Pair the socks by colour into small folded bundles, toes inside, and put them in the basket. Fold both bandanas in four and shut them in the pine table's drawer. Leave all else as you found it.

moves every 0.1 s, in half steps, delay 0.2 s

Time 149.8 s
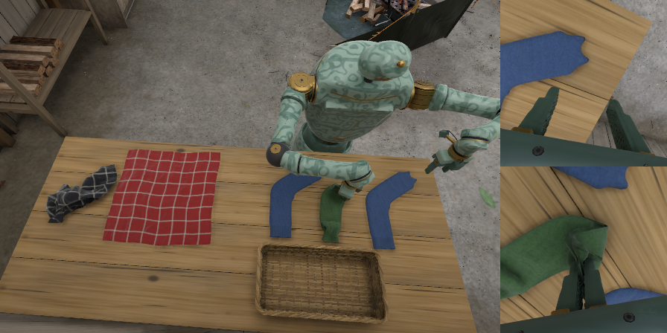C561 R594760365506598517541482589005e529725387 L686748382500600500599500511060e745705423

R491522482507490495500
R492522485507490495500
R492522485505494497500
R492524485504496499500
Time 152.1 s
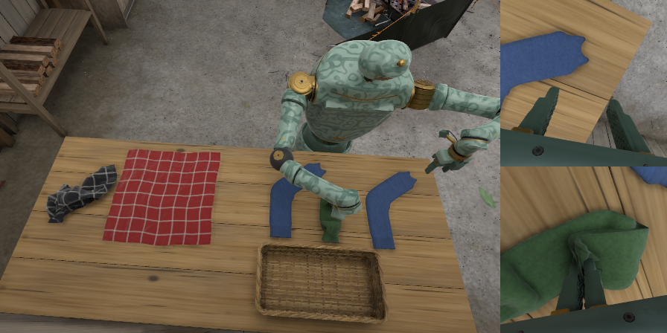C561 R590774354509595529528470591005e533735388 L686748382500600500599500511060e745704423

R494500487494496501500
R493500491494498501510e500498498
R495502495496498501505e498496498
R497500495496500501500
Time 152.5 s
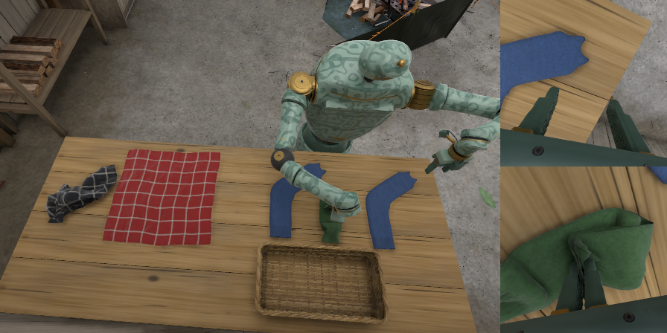C561 R589775351508596525526473593006e534735388 L686748382500600500599500511060e745704423

R498498498496500501508
R498498498494500501516
R498500498494500501500
R498500498496500501500
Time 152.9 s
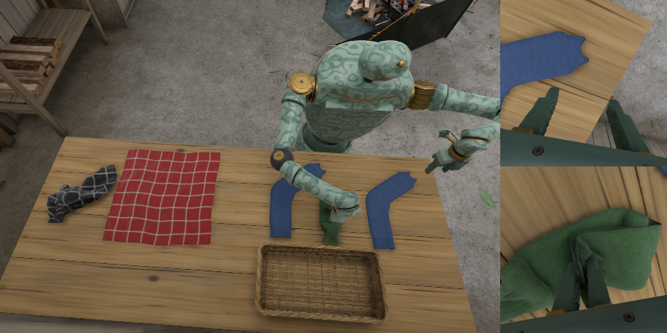C561 R588775349507597523526476594018e533735388 L686748382500600500599500511060e745705423

R497498493495498503500
R496498487493496503500
R493498483491496503500
R491498478491494503503
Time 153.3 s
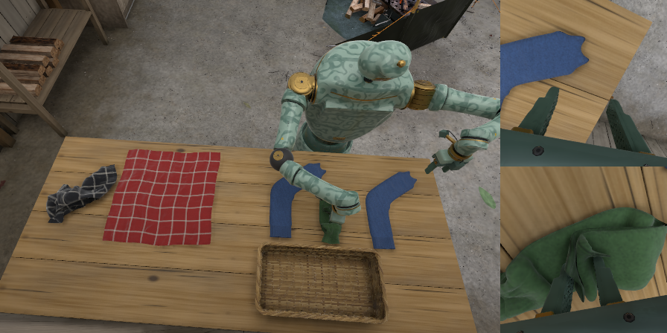C561 R587775348506598519526480595026e533735388 L686748382500600500599500511060e745705423

R492498474491494503500
R492498472491496503500
R492498474491496503500
R492496476491494503507
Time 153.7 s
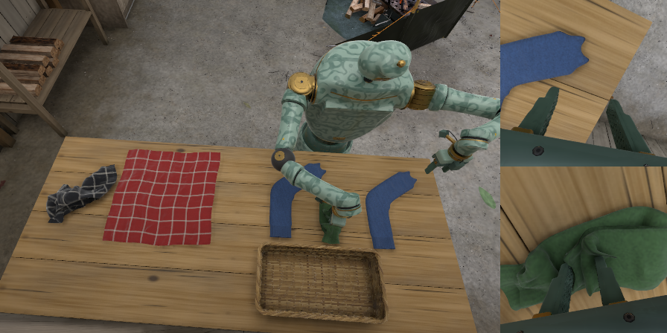C561 R586775343503599514522486596029e535735387 L686748382500600500599500511060e745705423

R493492479491494503500
R495488481492494501505
R497482483492494501500
R497474483494492501506
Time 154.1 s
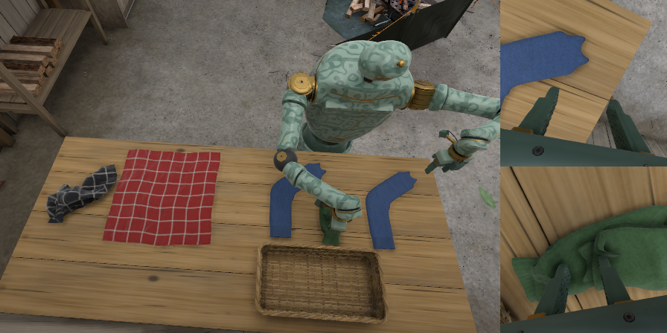C561 R585774338501600508519492598036e537735387 L686748382500600500599500511060e745705423

R496468485494492501500
R498464486494492501505
R498460486494494501500e513484494
R498462488494494501500e513484494
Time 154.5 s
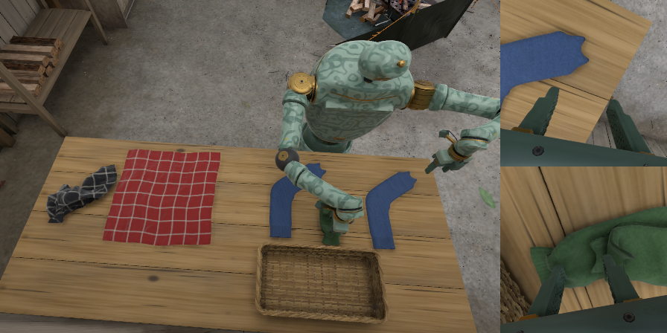C561 R584769333500600503513497599052e539731386 L686748382500600500599500511060e745705423

R497476493e509490497
hold
hold
hold
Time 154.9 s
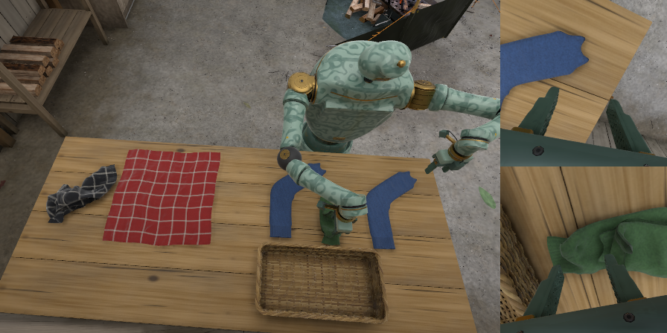C561 R583763331500600500510500600052e540729385 L686748382500600500599500511060e745705423

R502498502
hold
R498506498500500500497
R498520489
R498530486
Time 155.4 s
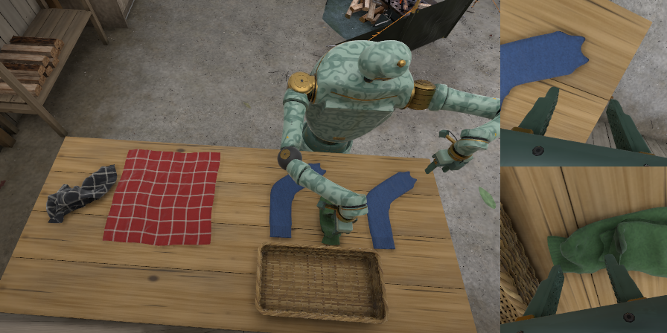C561 R584763331500600500510500600051e540729385 L686748382500600500599500511060e745705423

R498532486
R498530488500500500495
R497528491
R499526496
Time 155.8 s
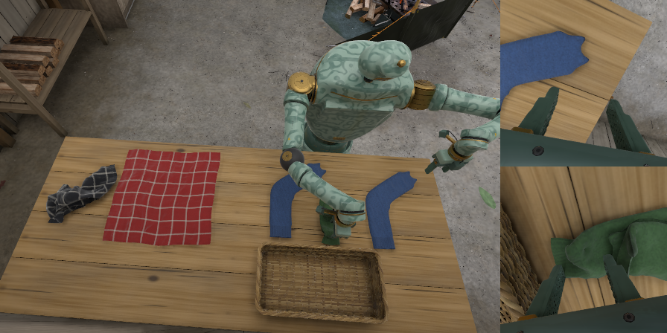C561 R583769327500600500510500600044e544733385 L686748382500600500599500511060e745705423

R500524502
R499522504
R500520502
R500520502
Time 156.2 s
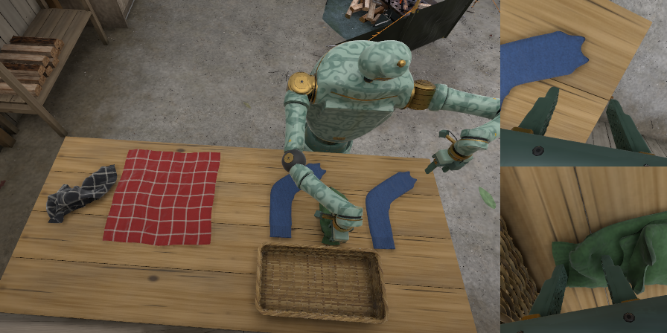C561 R583775326500600500510500600044e545736386 L686748382500600500599500511060e745705423

R500520502
R499514504
hold
hold
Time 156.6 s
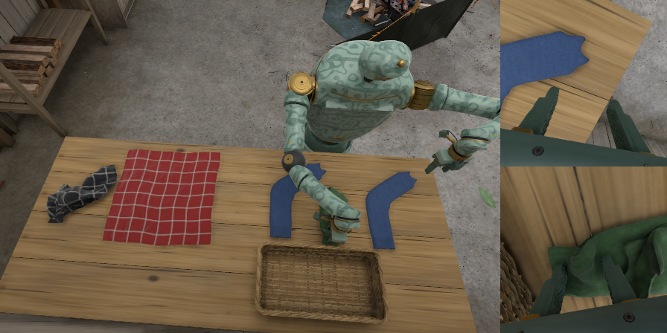C561 R583779326500600500510500600044e545737386 L686748382500600500599500511060e745705423

R500504502
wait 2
R499504506500500500495
R500504510502500500490
R500504512504500501500
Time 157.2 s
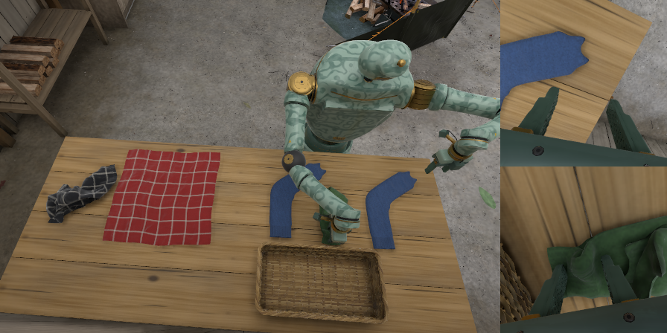C561 R583779326500600500510500600044e545738386 L686748382500600500599500511060e745705423

R500504512504500501496
R500504512504500501500
R500506512504500501494
R500504512504500499500
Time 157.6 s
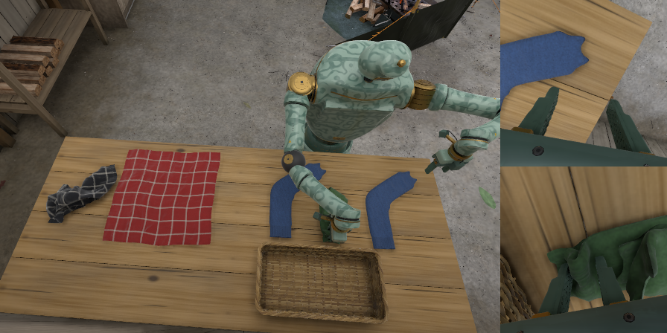C561 R583779327500600503510497600030e545737386 L686748382500600500599500511060e745705423

R500504510504500499495
R500506510504500501500
R500506510506500501495
R500504510
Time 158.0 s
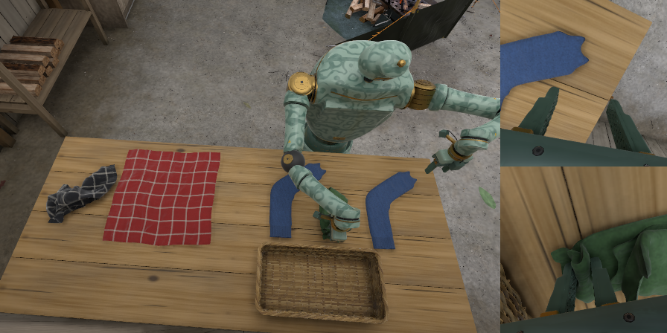C561 R583779329501600505509495599019e544737386 L686748382500600500599500511060e745705423

R499504508506500499495
R499506508
R501506508506500501496
R501504508506500501500
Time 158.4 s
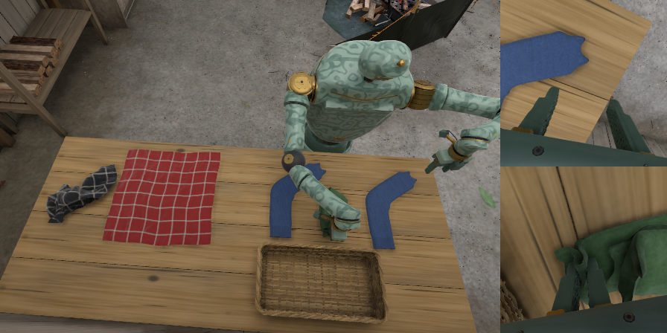C561 R584779330501600509509491599011e545737386 L686748382500600500599500511060e745705423

R499504508
hold
R499506506502500500497
hold
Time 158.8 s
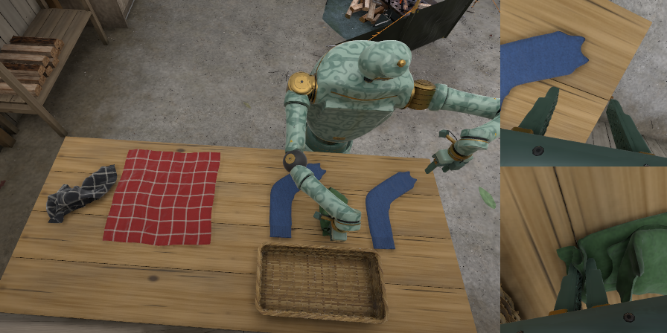C561 R584779331500599511509489599007e546736386 L686748382500600500599500511060e745705423

hold
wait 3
R499502506500500500500
R499500506496502499500
R499494506494502501500
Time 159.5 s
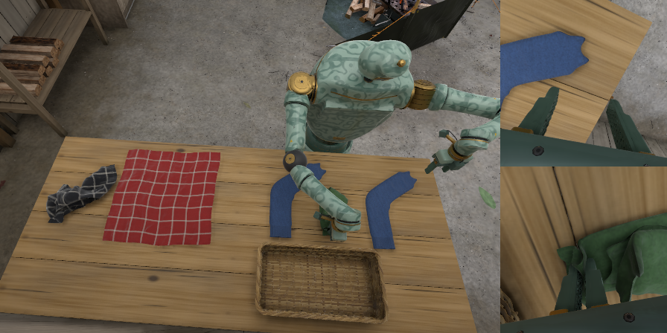C561 R584779331500599511509489599007e546736386 L686748382500600500599500511060e745705423

R499486508492502501500
R498478510492500501500
R498472510492502501500
R500468510492502501500
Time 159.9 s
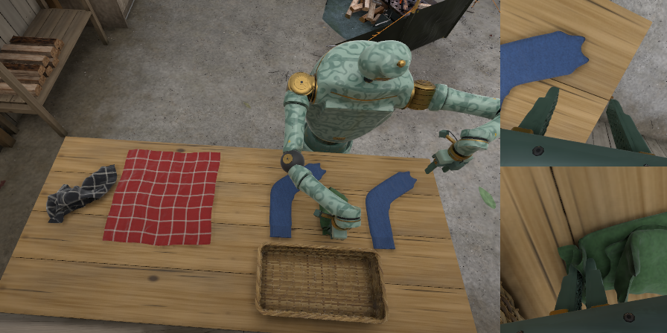C561 R584777331500600507510493599007e543737386 L686748382500600500599500511060e745705423

R502466512492502501500
R502472511494500501500
R501484506
hold
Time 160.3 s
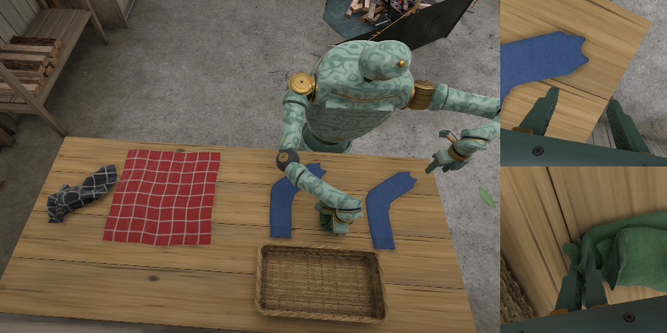C561 R584771333500600501511499599007e539735387 L686748382500600500599500511060e745705423

hold
hold
R499488508496502499500
R500476512492502501500
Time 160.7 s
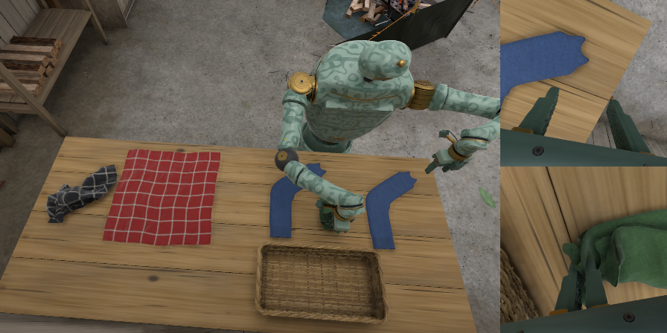C561 R584770334499600500511500599007e538734386 L686748382500600500599500511060e745705423

R502470514490502500500
R502472514490504500500e488498502
R501476516490504500500
R501482516490502500500
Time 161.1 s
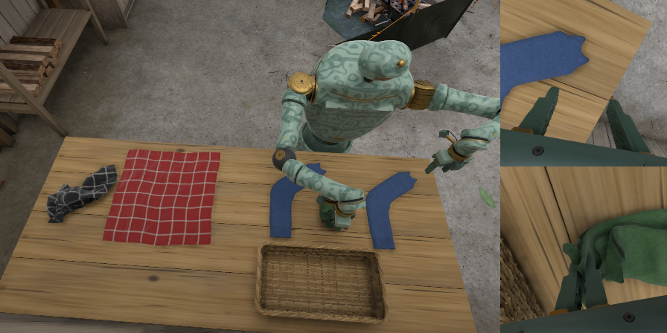C561 R584765336499600495512506599007e534732387 L686748382500600500599500511060e745705423

R503484517490502500500
R503488519492502501500
R503492519489504502500
R503494521489506502500
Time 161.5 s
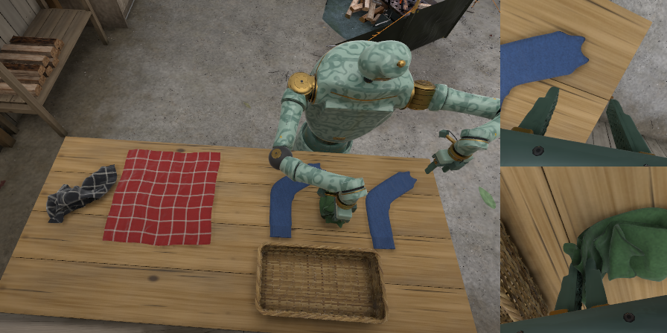C561 R585762338499599488514512598007e532732387 L686748382500600500599500511060e745705423

R504496523489506502500
R504496525489504502500
R506496525487504504500
R506496525487506504500
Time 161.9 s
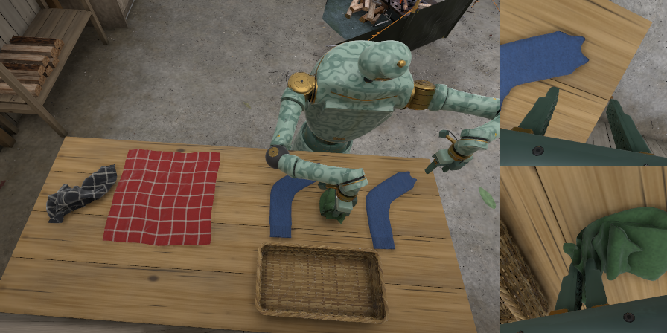C561 R585761343497598480517520596006e528731389 L686748382500600500599500511060e745705423

R506496525489506504500
R506498523489504502500
R507500521489504502500
R505504521491504503500
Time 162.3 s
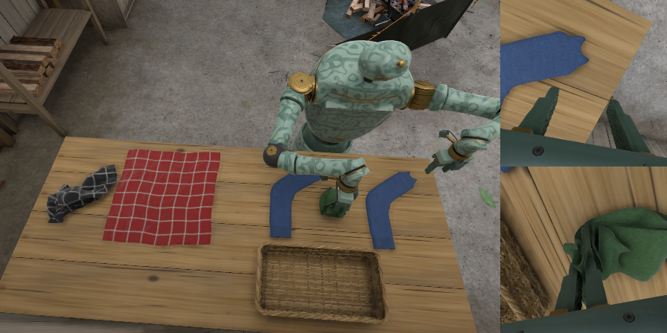C561 R587760348493596472520529594006e526729389 L686748382500600500599500511060e745705423

R505508521492506501500
R507512521492506501500
R507516521492504501500e504516503
R507518521493504503500e506518503
